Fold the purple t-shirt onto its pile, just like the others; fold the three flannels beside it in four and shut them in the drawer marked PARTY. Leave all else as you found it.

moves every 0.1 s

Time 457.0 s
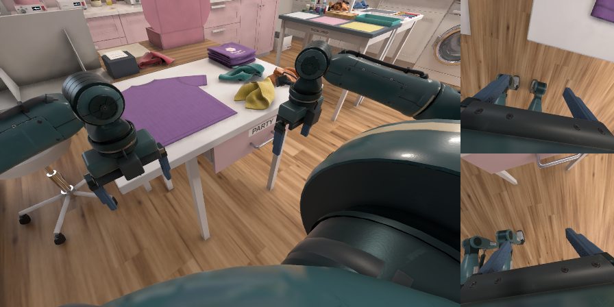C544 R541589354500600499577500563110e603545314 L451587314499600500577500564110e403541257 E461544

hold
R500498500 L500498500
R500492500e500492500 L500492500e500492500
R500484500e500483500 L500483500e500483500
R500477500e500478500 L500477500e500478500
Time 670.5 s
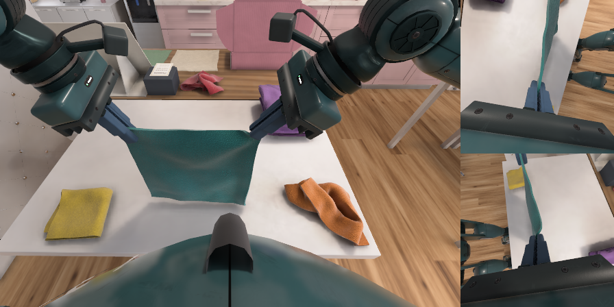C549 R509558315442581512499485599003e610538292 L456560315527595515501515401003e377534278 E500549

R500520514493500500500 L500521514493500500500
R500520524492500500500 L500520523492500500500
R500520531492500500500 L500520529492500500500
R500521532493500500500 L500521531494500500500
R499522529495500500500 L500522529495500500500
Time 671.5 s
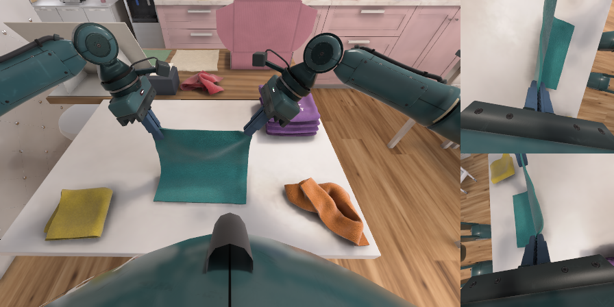C549 R509582342443582495500506600003e600549299 L456584341528596495501495400003e389544292 E500549

R500519519 L500519519
R500516516500500500500 L500517515
R499514512 L500514512
R500508507 L500508507
hold
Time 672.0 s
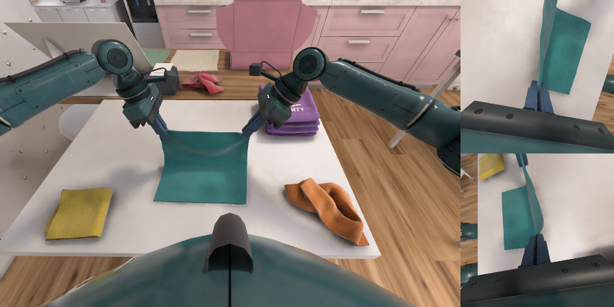C549 R509590349443582495499506600003e595552301 L456592349528596495501495400003e393547294 E500549

hold
hold
R500500500
R500500499501500500500
R499497494503500500500 L499497496502500500500
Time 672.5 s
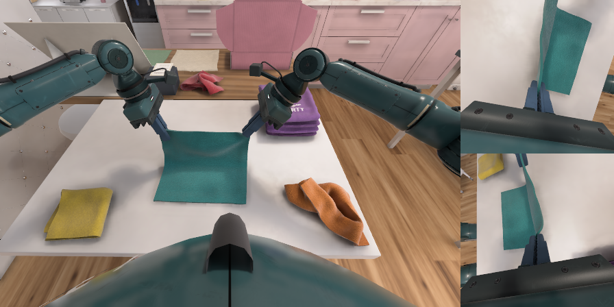C549 R509590349443582496499504600003e596552301 L456592349527596496501495400003e393547294 E500549

R499494488505500500500 L498495492505500500500
R499493483508500500500 L498494489508500500500e484495486
R500494482509500500500 L498494487509500500500
R500497480510500500500 L497496484510500500500
R499499478510500500500 L497499482510500500500
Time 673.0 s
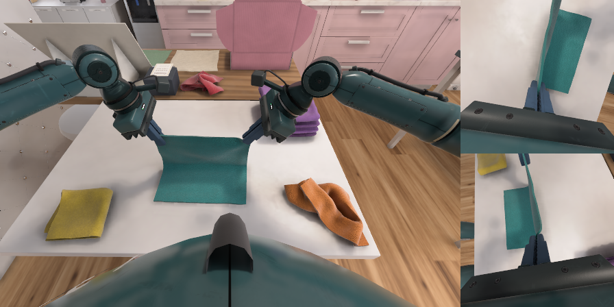C549 R509588339443581509499488599003e603552296 L454590342527596512501512401003e385546287 E500549

R499502475510500500500 L498502478510500500500
R499506474511500500500 L498506475511500500500
R499511474512500500500 L498510473512500500500
R499514475511500500500 L498513473511500499500
R500517475511500500500 L498515475511500500500
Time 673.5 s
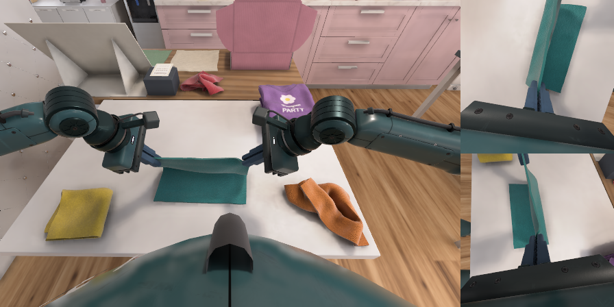C549 R508593325443578526500467595003e610555288 L453595328527591532501533405003e375547273 E500549

R500518477512500500500 L498516477512500500500
R500520479512500500500 L499518480512500500500
R500521482511500500500 L500520482511500500500
R500521487509500500500 L500520487509500500500
R500521490508500500500e502515488 L500520492508500500500
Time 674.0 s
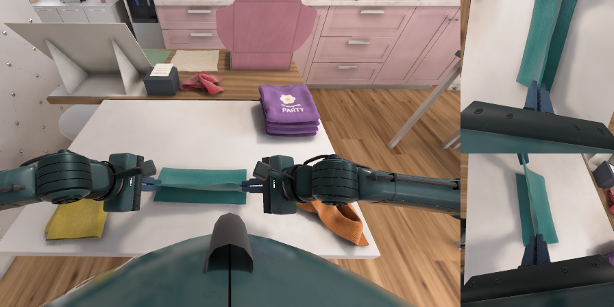C549 R508604315442571541499450586003e614564280 L453605319527583549501551414003e371550262 E500549

R500521493507500500500e501513489 L500519495507500500500
R501521495506500500500e501513489 L500518497506500500500
R501518498505500500500 L500517499505500500500
R500516499504500500500 L500515499504500500500
R500509500 L499509499
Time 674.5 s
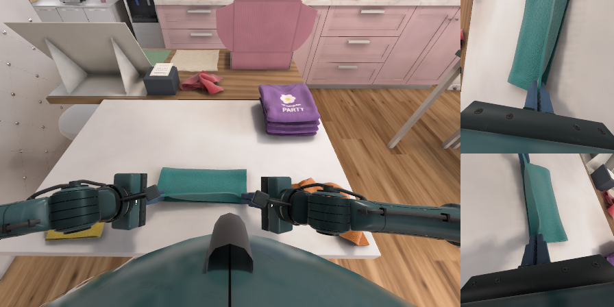C549 R508613313442566547499442581003e614570274 L453614317527578556501558419003e371554259 E500549

R500503500
hold
hold
R500493503498500500500 L500493504498500500500
R500485507495500500500 L500486507495500500500
R500480512493500500500 L500482509493500500500
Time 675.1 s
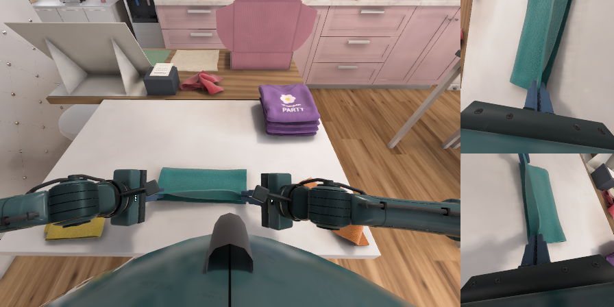C549 R508610315442568545499444583003e614568276 L453611319527580554501556417003e371553260 E500549

R500478515491500500500 L500481512492500500500
R500477517489500499500 L500479516490500501500e505489519
R500476520487500499500 L500478520487500501500
R500477524486500500500 L500478524486500500500
R500479526485500500500 L501480526485500500500
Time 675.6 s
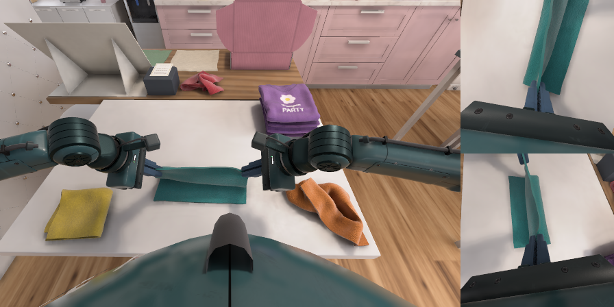C549 R508599324443576532499461592003e611556286 L453601327527588538500540408003e374548270 E500549

R500483527485500500500 L501485527485500500500
R500487527485500500500 L501489527485500500500
R500490527486500500500 L501491527487500499500
R500493525488500500500 L501494526488500500500
R500496522490500501500 L500497523490500500500
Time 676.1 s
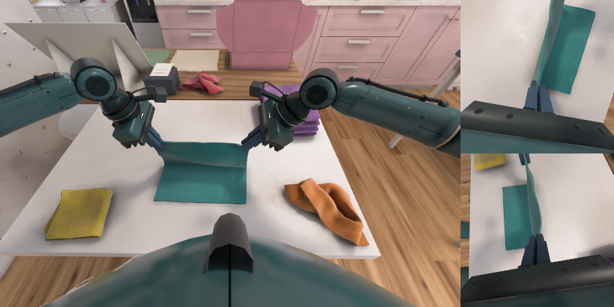C549 R508592339443581511500487599003e603551296 L454594341528595513501514401003e384547286 E500549

R500498519492500500500 L500498519492500500500
R500499511495500500500 L500499510495500500500
hold
R500500500 L500500500
hold
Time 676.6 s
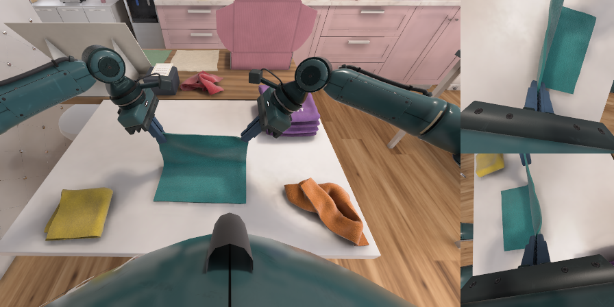C549 R508591345442582502500497600003e599551299 L454593348528596504500504400003e388547291 E500549

hold
hold
hold
hold
hold
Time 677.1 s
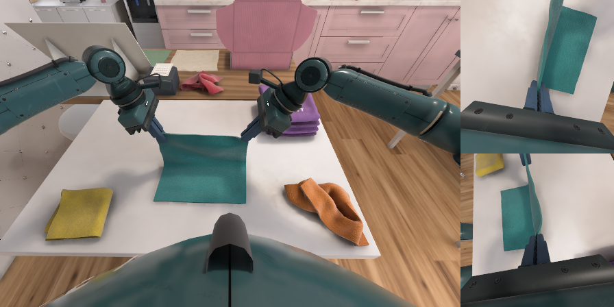C549 R508591345442582502500497600003e599551299 L454593348528596504500504400003e388547290 E500549

hold
hold
hold
hold
hold
R501498494503500500500 L501498494503500500500
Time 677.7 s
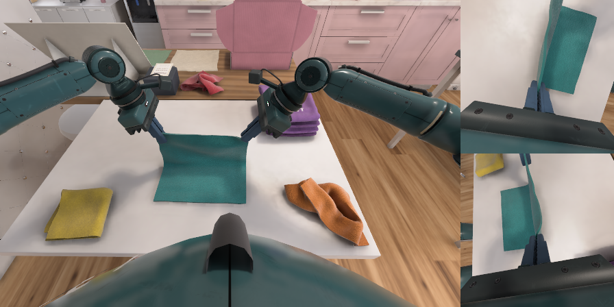C549 R508591345442582502500497600003e600551299 L454593348528596504500504400003e388547290 E500549

R501497487507500500500 L502497488506500500500
R501498482509500500500 L502497483509499500500
R501501480510500500500e515496489 L501500480510500500500
R500506479511500500500 L499505478510500500500e482498478
R499510477512500500500 L498510476511500500500
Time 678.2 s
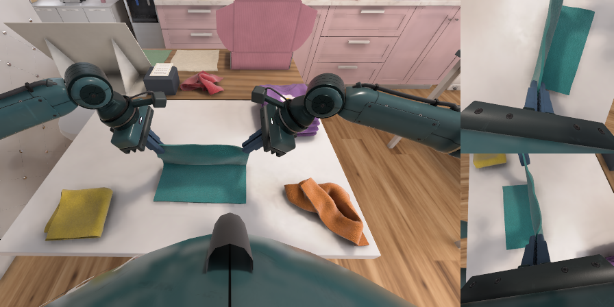C549 R508592335443580518500477597003e607550293 L454594337527594522501522403003e381546282 E500549

R499515475512500500500 L498513475513500500500
R499517476512500500500 L498515476513500500500
R499518477512500500500 L498517478512500500500
R500520479512500500500 L499519479512500500500
R500521482512500500500 L499520483512500500500
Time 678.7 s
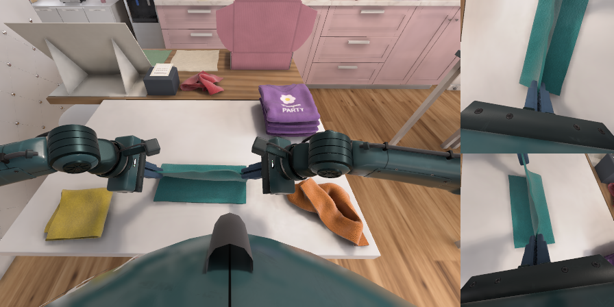C549 R508601322442574536499456590003e612557285 L453603325527586543501545411003e373549268 E500549

R500522485511500500500 L499520486511500500500
R500521488510500500500 L500519490509500500500
R500520491508500500500 L500518492508500500500
R501518494506500500500 L500516495506500500500
R500516496505500500500 L500514496505500500500
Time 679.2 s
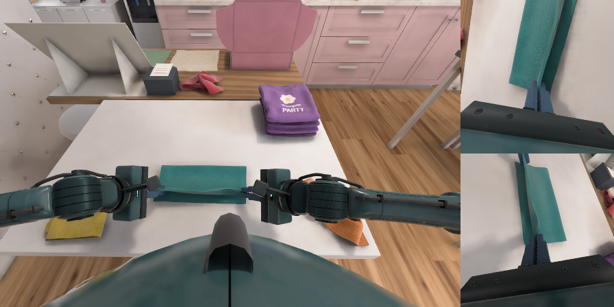C549 R508611317442568546499444583003e613567278 L453612321527579555501557418003e371553261 E500549

R500509498 L500508498503500500500
R500503499
hold
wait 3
R500501497 L500502497
R500502494500501500510 L500502494500500500510
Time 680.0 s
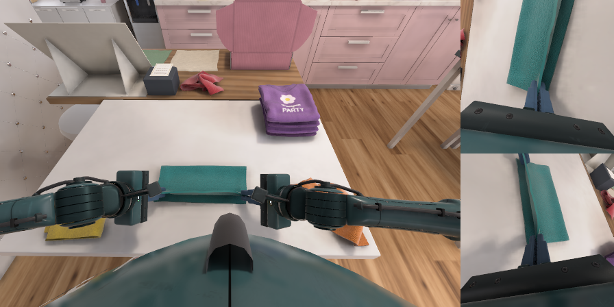C549 R508614316442566547499441581003e613569276 L453614320527578557500559419003e371554260 E500549

R500501496 L500500496
R500498501500500500515 L500498501500500500514
R500497504 L500497504
R500497504 L500498504
R500498503 L500499503
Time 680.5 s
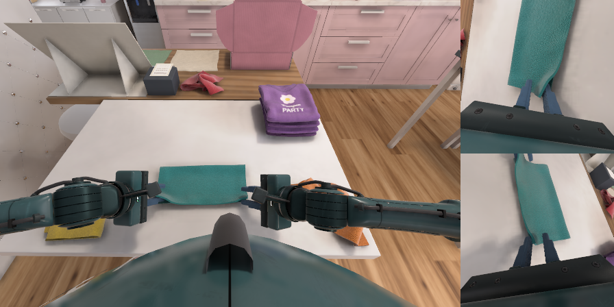C549 R508613315443567548500442581022e613569276 L453614319527578556500559419022e371554260 E500549

hold
hold
hold
R504497497497500499500 L494496497497500500500
R507494493494501499500 L488493493493500500500
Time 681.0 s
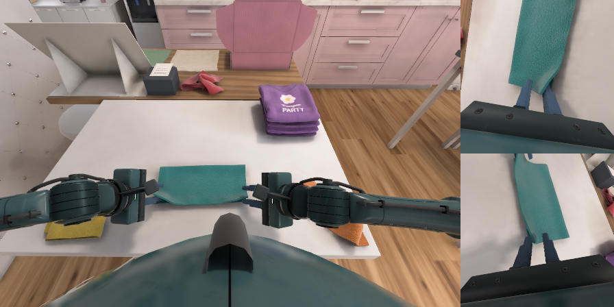C549 R509612315443568546499444583022e614568276 L451612319527580554501556417022e371553259 E500549

R509491492492501498500 L487491492491500500500
R510491494491501498503 L489491493490499500503
R510490496490504498500 L494490496490497500500
R510490499490507498500 L499489498491494500503
R509488501491509498500 L502489500492492500500
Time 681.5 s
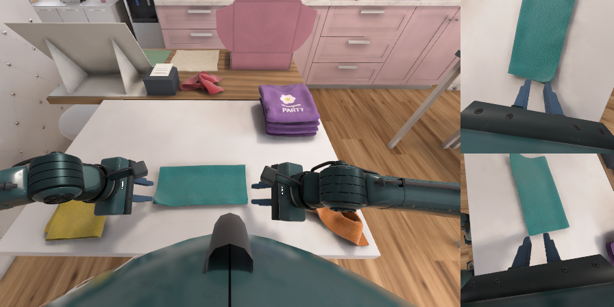C549 R515607313449577538505459591025e616561278 L448607316524588541507541409026e369547258 E500549

R509487502491510498500 L504488501491490500500
R509487502489510498500 L505487502491489500500
R510486504489511498503 L507486502491489499500
R510485505489512497500 L509487502490489499500e510499523
R510485504488512497504 L510488502490488500504e512498526
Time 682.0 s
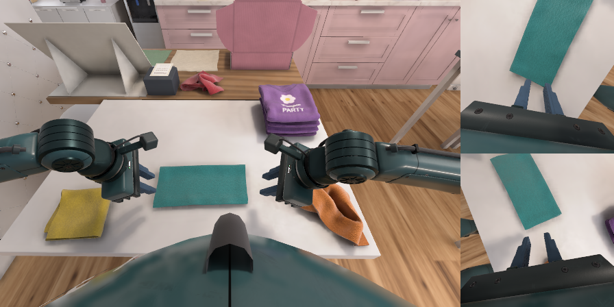C549 R520598315460586531524477595030e616556282 L452599317518594529527524407026e373548268 E500549

R512486504488513498500 L510491503490487500500
R514487504489513498500 L511493503491486500505
R516487504491513497500 L513495504492484501500
R518487504494513496504e502486502 L514496504494483502500
R520487505495514496500 L517497504496482502500
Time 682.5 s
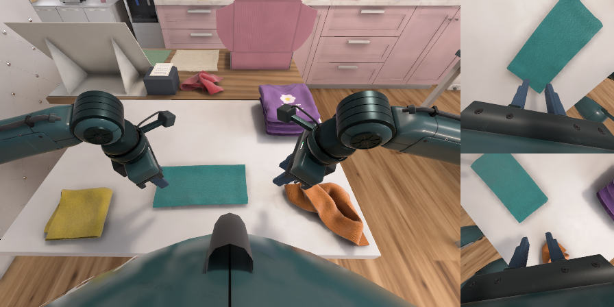C549 R527592317470592524544491589034e616550284 L458596319511597520550512414032e382549282 E500549

R521488504494514497500 L519497505496482502503
R522488504494514497500 L521498506496482503500
R523489505495514497503 L523498506496482503500
R523490505495514497500 L525498506496482502500
R522490505494514496500 L526498506496482502504
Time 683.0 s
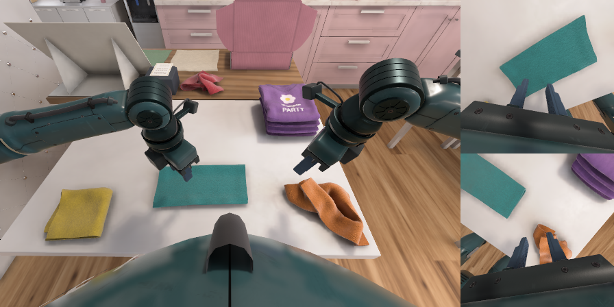C549 R541585320483596520568496573037e619545282 L471595322500599514578509438039e397551297 E500549

R521492504494513496500 L526499506496483502500
R520493504495513497500 L525500505496483502500
R519494504496512497500 L526501505497484502500e531497516
R517495504496512498503 L528503505498484501500e531489516
R516496503497511498500 L529508505498485501500e530494513
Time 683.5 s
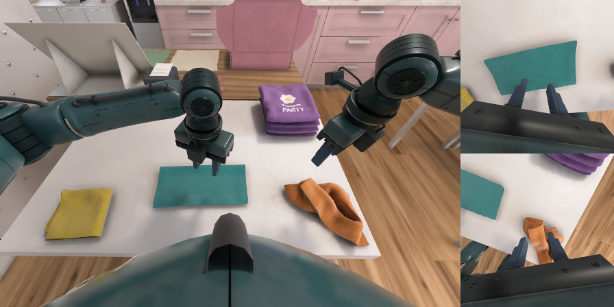C549 R551581322492599514583498556040e620542280 L486596325494600507593508465039e415550307 E500549

R515497503497510498500 L529512505498486502500e532503510
R514497503497509498500 L529515504499487502500
R512498503498509498500 L529516504500487501503
R511498502498509498500 L528516504499488501500
R510498502498508499500 L526516504499490501500
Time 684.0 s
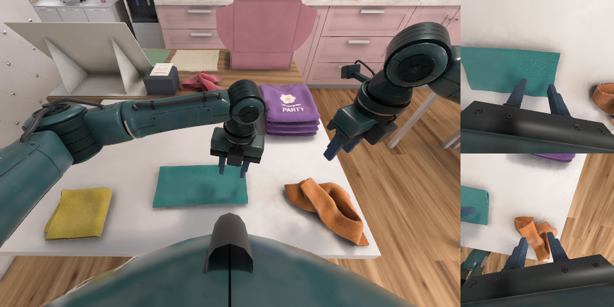C549 R557580323498599511591498542040e621541279 L500603328489599502598511486042e433553311 E500549

R510499502498507499500 L524515503500491501500
R508499501498506499500 L521513502500492500500
R504500501499503499500 L512507502500495500500
L504502501
R500500500
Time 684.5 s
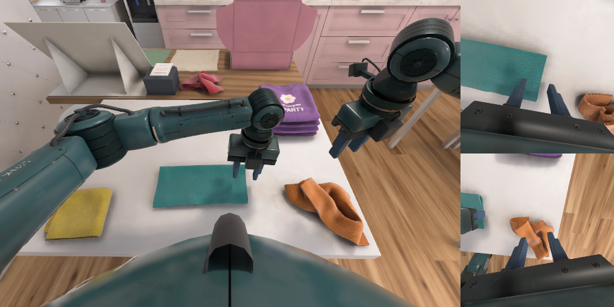C549 R561579324500600509594497535040e622540278 L508608329488599500599512498042e442556310 E500549

hold
L499501500
L499507500500498500500
L498513499500496500500
L499515499500496500500
L499513500
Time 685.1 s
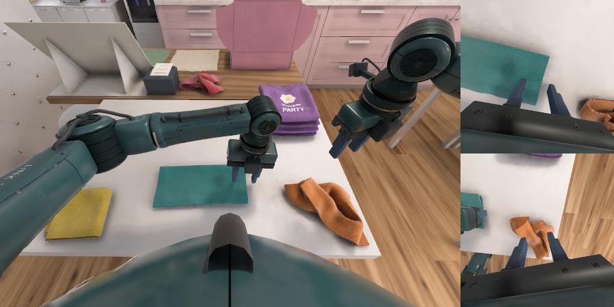C549 R561579324500600509594497535040e622540278 L508612329488599500599512502042e442559310 E500549

L500510500
L500509500
L501507500
L500505500500500500494
L499503500
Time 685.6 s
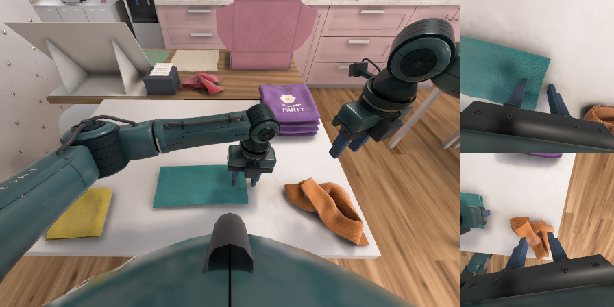C549 R561579324500600509594497535040e622540278 L508617329488599500599512503037e442561309 E500549

L498502500500500501495
L497502500500500502500
L497502500500500502495
L496502500500500502500
L497502500499500502495
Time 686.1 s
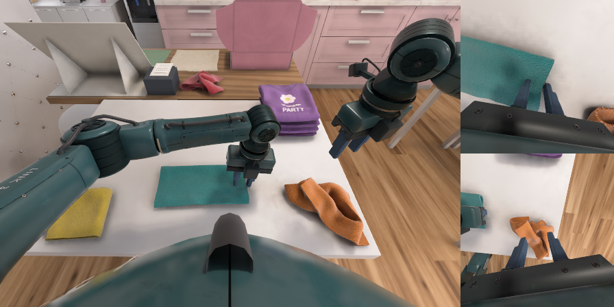C549 R561579324500600509594497535040e622540278 L507617329485599500599515503027e443560309 E500549

L496502500499500503500
L496502500500500503493
L496502500500500504500
L497502500500500505494
L496502500500500506500e507495501
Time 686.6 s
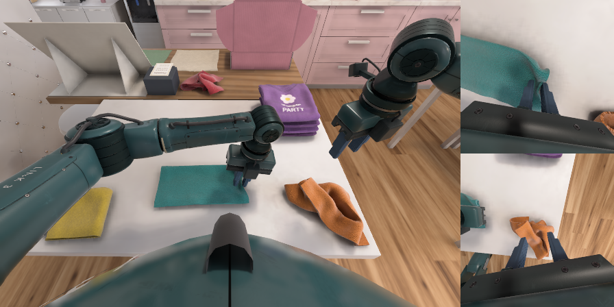C549 R561579324500600509594497535040e622540278 L505617329479598499598521502015e445559309 E500549

L496502500500500506493
L496502500500500507493
L497502500499500508500
hold
L498503500500500502500
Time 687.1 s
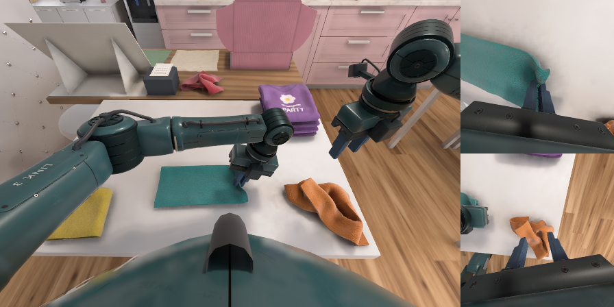C549 R561580324500600509594497535040e622540278 L504617329467594499594533502006e450558310 E500549

hold
hold
hold
L497495500500500499500e495492503
L495487500500500498500e490483506
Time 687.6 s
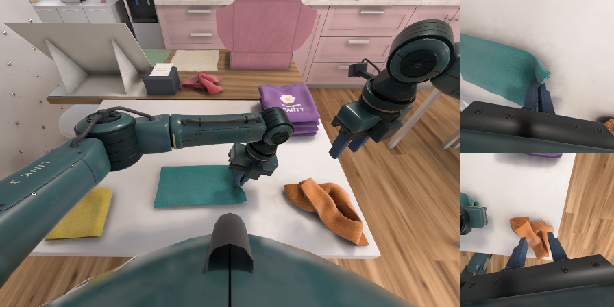C549 R561580324500600509594497535040e622540278 L503615328468595499595532502005e450556310 E500549

L493481500500500497490e485482506
L492478500500500495500e481482505
L489477500500500492500e475480505
L486476500499500489500e465484502
L483477500499500486500
